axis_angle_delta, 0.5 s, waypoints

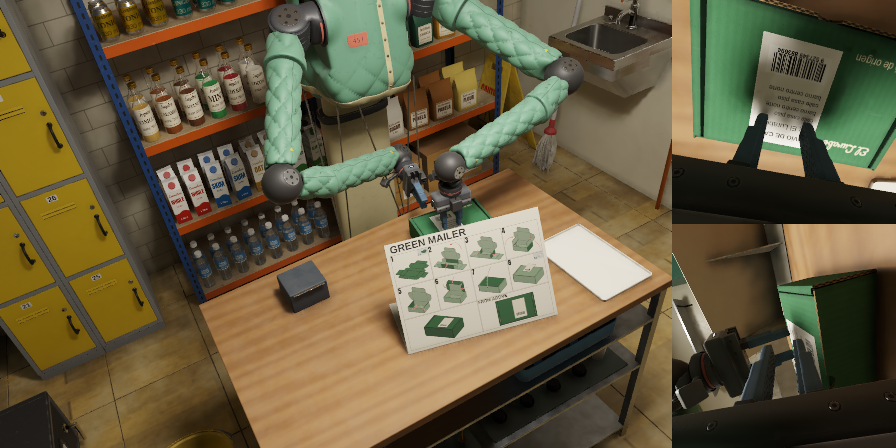R 534 -28 917, 96 -8 -27, -27 2 -96, 21. L 649 7 894, 0 0 -100, 7 100 0, 36. Base. Camera 1894 -668 2058, -76 19 -62, 35 92 -15

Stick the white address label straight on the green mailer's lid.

right position: 0.0 -11.7 5.3; rotation: 0.21 -0.97 0.14 0.7; gripper: 4.0
left position: -3.4 0.0 -0.2; rotation: 0.89 0.24 -0.39 0.2
base: 0.0 0.0 0.0
